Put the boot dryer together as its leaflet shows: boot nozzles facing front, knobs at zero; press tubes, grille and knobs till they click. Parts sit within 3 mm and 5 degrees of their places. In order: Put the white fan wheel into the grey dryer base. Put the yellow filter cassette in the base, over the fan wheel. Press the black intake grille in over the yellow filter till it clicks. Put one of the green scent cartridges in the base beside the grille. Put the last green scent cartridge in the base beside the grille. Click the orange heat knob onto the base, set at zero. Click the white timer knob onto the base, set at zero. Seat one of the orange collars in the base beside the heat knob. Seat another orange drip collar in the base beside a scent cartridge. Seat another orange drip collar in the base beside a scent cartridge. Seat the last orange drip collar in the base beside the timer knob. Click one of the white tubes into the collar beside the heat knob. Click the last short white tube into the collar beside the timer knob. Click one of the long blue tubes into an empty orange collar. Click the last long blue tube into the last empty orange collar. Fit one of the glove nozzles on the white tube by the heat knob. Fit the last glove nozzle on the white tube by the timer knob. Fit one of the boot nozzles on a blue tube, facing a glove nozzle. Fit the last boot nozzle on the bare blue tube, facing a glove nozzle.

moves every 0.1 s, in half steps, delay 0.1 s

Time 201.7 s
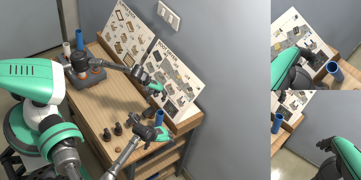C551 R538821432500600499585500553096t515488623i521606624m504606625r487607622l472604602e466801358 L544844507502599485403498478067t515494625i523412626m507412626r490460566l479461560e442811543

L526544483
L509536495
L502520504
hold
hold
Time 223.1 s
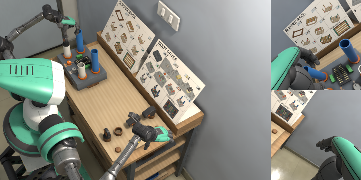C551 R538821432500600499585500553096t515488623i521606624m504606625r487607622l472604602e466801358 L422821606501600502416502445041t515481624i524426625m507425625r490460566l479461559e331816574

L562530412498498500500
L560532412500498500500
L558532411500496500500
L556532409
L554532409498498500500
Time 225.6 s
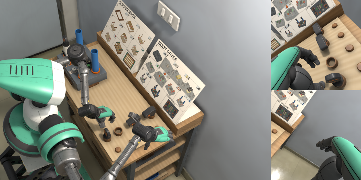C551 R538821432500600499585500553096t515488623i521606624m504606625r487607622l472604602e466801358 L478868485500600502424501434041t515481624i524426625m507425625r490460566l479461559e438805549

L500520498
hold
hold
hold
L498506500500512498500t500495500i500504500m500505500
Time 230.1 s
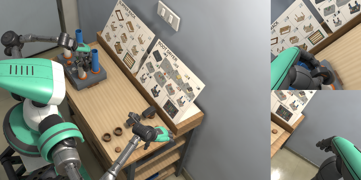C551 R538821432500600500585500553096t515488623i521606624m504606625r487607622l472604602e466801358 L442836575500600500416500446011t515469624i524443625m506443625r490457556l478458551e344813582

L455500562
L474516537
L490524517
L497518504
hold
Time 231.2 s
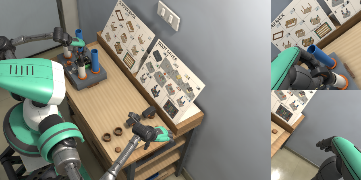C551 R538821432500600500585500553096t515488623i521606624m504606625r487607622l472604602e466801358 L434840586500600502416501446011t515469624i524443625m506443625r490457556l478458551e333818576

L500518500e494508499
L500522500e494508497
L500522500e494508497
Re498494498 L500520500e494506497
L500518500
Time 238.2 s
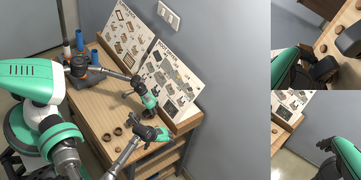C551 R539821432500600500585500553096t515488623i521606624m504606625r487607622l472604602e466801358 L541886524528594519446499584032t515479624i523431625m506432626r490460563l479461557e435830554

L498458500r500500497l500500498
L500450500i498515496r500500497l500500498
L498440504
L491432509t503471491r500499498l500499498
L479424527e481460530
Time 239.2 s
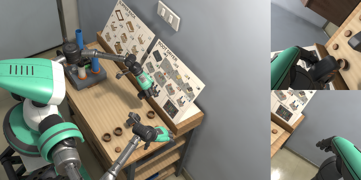C551 R539821432500600500585500553096t515488623i521606624m504606625r487607622l472604602e466801358 L531856537529594519446500584032t515479624i524432625m506432625r491459557l478459551e425816568

L436464588e433492548
L434468588e435494542
L434472588e436498536
L432474589e437498532
L430476589e437498528
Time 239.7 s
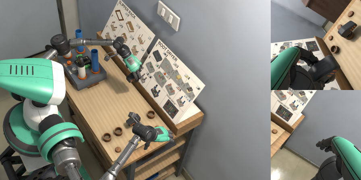C551 R539821432500600500585500553096t515488623i521606624m504606625r487607622l472604602e466801358 L514846559529594519446500584032t515479624i524432625m506432625r490457556l478458551e408814580

L430474587e438498523
L430474585e440496519
L427476583e444498517
L425474581e443496513
L423474580e441496509
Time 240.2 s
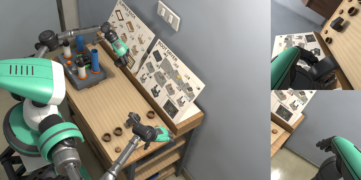C551 R538821432500600500585500553096t515488623i521606624m504606625r487607622l472604602e466801358 L496839582529594518446500584032t515479624i524432625m506432625r490457556l478458551e392814586

L421472578
L418476576
L418476574
L416476572
L416474570
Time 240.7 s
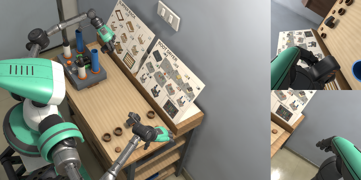C551 R538821432500600500585500553096t515488623i521606624m504606625r487607622l472604602e466801358 L475833602529594518446500584032t515479624i524432625m506432625r490457556l478458551e378813588

L414474569e464492498
L413474567e465488496
L413474567
L411476567
L411476565
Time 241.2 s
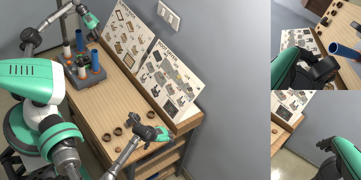C551 R538821432500600500585500553096t515488623i521606624m504606625r487607622l472604602e466801358 L452826621529594518446500584032t515479624i524432625m506432625r490457556l478458551e368811588

L413476565
L415480565
L424492557
L439504546
L463518529
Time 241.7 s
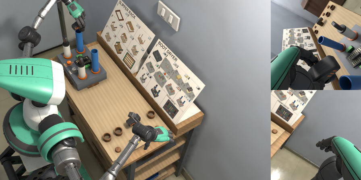C551 R538821432500600500585500553096t515488623i521606624m504606625r487607622l472604602e466801358 L429821637529594518447501585032t515479624i524432625m506432625r490457556l478458551e367809588

L483526512
L496520502
hold
hold
L500498500
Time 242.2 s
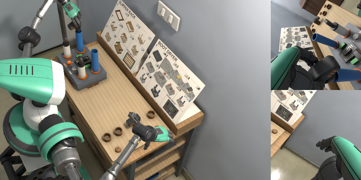C551 R538821432500600500585500553096t515488623i521606624m504606625r487607622l472604602e466801358 L424825641529594518446500584032t515479624i524432625m506432625r490457556l478458551e366810588

hold
hold
L502502500500502502500
L504504498500506502500
L504508498
L500512500
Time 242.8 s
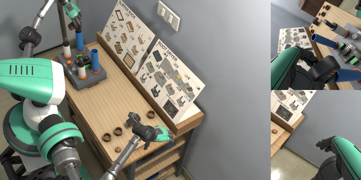C551 R538821432500600500585500553096t515488623i521606624m504606625r487607622l472604602e466801358 L424826641528594517449500586032t515479624i524432625m506432625r490457556l478458551e368809588

L498518500t502471491
L498522500
L500522500e486504498
L500522500
L500516500
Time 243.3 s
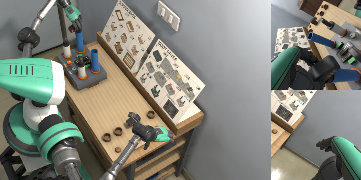C551 R538821432500600500585500553096t515488623i521606624m504606625r487607622l472604602e466801358 L425831641528594517449500586032t515479624i524432625m506432626r490457556l478458551e366811588

L500512500
L500506500
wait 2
L500502500t501485497i499508498m500508497
Lt501500500i500500501m500501500
Lt500501500i500499500m500499500
Lt500501500i500498500m500498500
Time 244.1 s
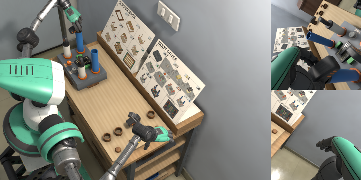C551 R538821432500600500585500553096t515488623i521606624m504606625r487607622l472604602e466801358 L425834641528594517449500586035t515481624i524431626m507432626r490457556l478458551e364812588

Lt500501500i500498500m500498500
L500498500t500502500i500497500m500497500
L500484500t500507500i500492500m500491500r500501504l500502503
L500468500t500511500i500487500m500486500l500501503
L502448498t500509500i500488500m500487500r500502507l501502506
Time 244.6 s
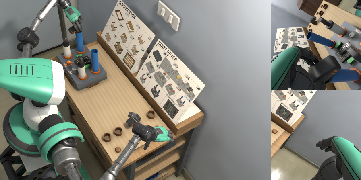C551 R538821432500600500585500553096t515488623i521606624m504606625r487607622l472604602e466801358 L424832641528594517449500586046t515486624i524425626m507425626r490458558l478459552e365812588

L503432496t500505500l501501503
L510416487t500501500r500500504
Re500502500 L519410476498500504500r500500502l500500502e535448492
L533416456r500500502e517452492
L545428436498500504500r500500502e503474496
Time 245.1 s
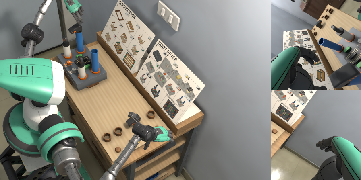C551 R538821432500600499585500553096t515488623i521606624m504606625r487607622l472604602e466801358 L427812637527595516449500586063t515492624i524415626m507414626r490459564l478460557e372803587

L555452421497500504500r500500502l500500502e492496499
L561472416497500504500
L564486412497500504500
L566498410495498505500l501501501
L566508408495498505500
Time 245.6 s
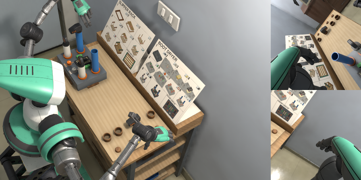C551 R538821432500600500585500553096t515488623i521606624m504606625r487607622l472604602e466801358 L443803616522596515448499586063t515492624i524415626m507414626r490459566l478460559e372800586

L566514410496500502500
L566520410496500502500e508504501
L564522410494500503500
L564526412495500505500
L564530412
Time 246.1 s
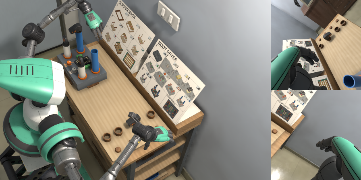C551 R538821432500600500585500553096t515488623i521606624m504606625r487607622l472604602e466801358 L459807592518598512448499585063t515492624i524415626m507414626r490459566l479461560e374802587

L564532412496500502500
L564532412497500504500e538498499
L562534412497500504500e542494495
L562534412496498502500e544496495
Re498498500 L562536414496498502500e549502490
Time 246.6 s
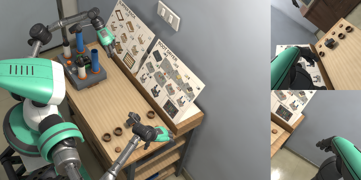C551 R538821432500600499585500553096t515488623i521606624m504606625r487607622l472604602e466801358 L476816568513599510447498585063t515492624i524415626m507414626r490459566l479461560e384802586

L563538416497500504500e555504489
Re498496498 L561538416496500502500e559500485
L561544416497500504500e558506483
Re498494498 L561542416496500502500e560502479
L559552418497498504500e562512477
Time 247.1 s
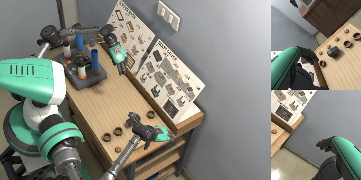C551 R538821432500600500585500553096t515488623i521606624m504606625r487607622l472604602e466801358 L492826546509599507447498585063t515492624i524415626m507414626r490459566l479461560e399802583

L559550420496498502500e559510473
L555562423497500504500e563516468
L556562425496500502500e562516464
L552570427496500502500e556524465
L549576434496498502500e556528463
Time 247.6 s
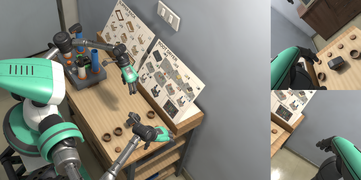C551 R538821432500600499585500553096t515488623i521606624m504606625r487607622l472604602e466801358 L507842525504600504447499585063t515492624i524415626m507414626r490459566l479461560e416805574

L545582440497498504500
L538590449
L531596460496500502500
L521590473e523542477
L512580484e514534484
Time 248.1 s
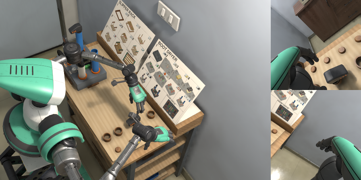C551 R538821432500600500585500553096t515488623i521606624m504606625r487607622l472604602e466801358 L517864510500600501446499584063t515492624i524415626m507414626r490459566l479461560e429815564

L505562493500498500500e507526491
L502544498
L500524500
hold
hold
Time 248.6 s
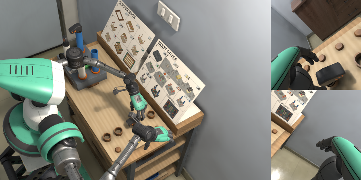C551 R538821432500600500585500553096t515488623i521606624m504606625r487607622l472604602e466801358 L518877509500600501446499584063t515492624i524415626m507414626r490459566l479461560e431822562

hold
L500510500t500495500i500503500m500505500
L498522500500502500500
L498528498i500504500m500505500
L498526500t500496500i500504500m500506500
L500524500t500496500i500504500m500506500
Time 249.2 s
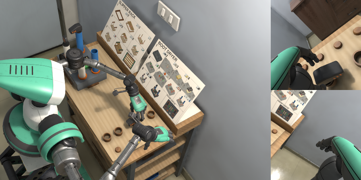C551 R538821432500600500585500553096t515488623i521606624m504606625r487607622l472604602e466801358 L518881509500600501446499584055t515488625i524418626m507419626r490459566l479461560e431824562

L500522500t500496500i500505500m500506500
L500518500t500496500i500506500m500506500
L498514500t500496500i500506500m500506500
L500510500t500496500i500507500m500506500
L500506500t500496500i500507500m500506500
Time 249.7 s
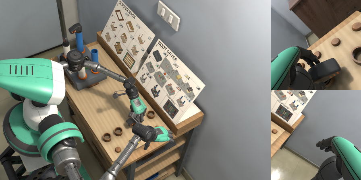C551 R538821432500600500585500553096t515488623i521606624m504606625r487607622l472604602e466801358 L518886509500600501446499584040t515482625i524426626m506428626r490459566l479461560e431827561

Lt500495500i500507500m500501500
Lt500500499
Lt501489498i499506498m500506498r500500499l500499499
Lt502478495i498511497m499512496r500500497l501500497
L498494500t503470491i498514495m499515494
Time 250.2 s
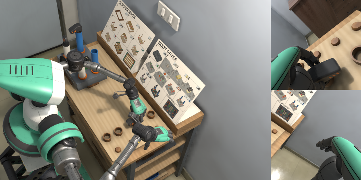C551 R538821432500600500585500553096t515488623i521606624m504606625r487607622l472604602e466801358 L518887509500600501446499584035t515481624i524432626m507431626r490459566l479461560e431827561

L498486500r500500497l501500497
L500474500t503470491i498516495m499515494r500500497l501500497
L500466500e500478504
L500458500r500500497l500500498e500474504
L498452502r500500497l500500498e499476506
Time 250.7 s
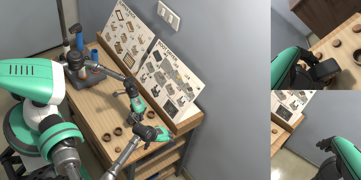C551 R538821432500600500585500553096t515488623i521606624m504606625r487607622l472604602e466801358 L518882509500600501446499584032t515479624i524432625m506432625r490460562l480461555e431825562

L493444509e493474511
L483440522r500499497l500499498e483472522
L467438544e466472536
L451442564e446474551
L443444577e436478554
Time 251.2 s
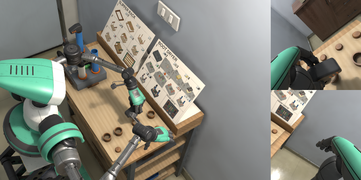C551 R539821432500600500585500553096t515488623i521606624m504606625r487607622l472604602e466801358 L514868514500600501446499584032t515479624i524432625m506432625r490459558l479460552e426818567

L439448584t502471491r500499499l500499499e431484550
L440450586e431484544
L437450584e430486541
L437452584m500515494r499499499l500499500e432488534
L437452584e435486528
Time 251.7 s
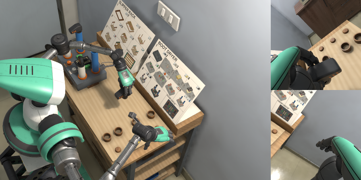C551 R538821432500600500585500553096t515488623i521606624m504606625r487607622l472604602e466801358 L499854535500600501446499584032t515479624i524432625m506432625r490458557l478459551e408813580

L438450586
L438452586
L437450584
L437452584
L438452586e451486508
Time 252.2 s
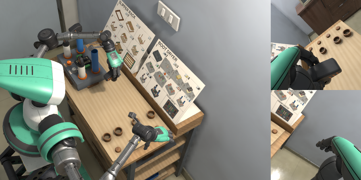C551 R538821432500600500585500553096t515488623i521606624m504606625r487607622l472604602e466801358 L482842557500600501446500584032t515479624i524432625m506432625r490457556l478458551e391811586

L438450586e456486505
L438450586e460488503
L437452584e468490502
L439452584e472488499
L439456584e478488499
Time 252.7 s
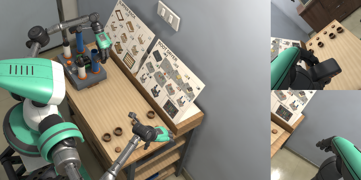C551 R538821432500600500585500553096t515488623i521606624m504606625r487607622l472604602e466801358 L466829579500600500446500584032t515479624i524432625m506432625r490457556l478458551e379808588

L445468577
L453486564
L471508542
L488522520
L497518506
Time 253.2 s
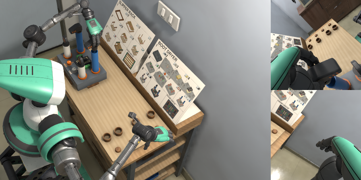C551 R538821432500600500585500553096t515488623i521606624m504606625r487607622l472604602e466801358 L453823597500600500446500584032t515479624i524432625m506432625r490457556l478458551e374807588

hold
L500500498
hold
hold
L502502498
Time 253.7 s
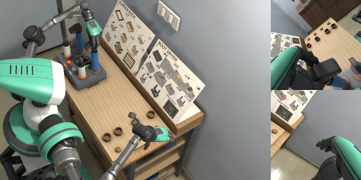C551 R538821432500600500585500553096t515488623i521606624m504606625r487607622l472604602e466801358 L453825598500600500446499584032t515479624i524432625m506432625r490457556l478458551e374808588

L501504494502502502500
L501508494
L500512498500502500500
L500518500
L500522500
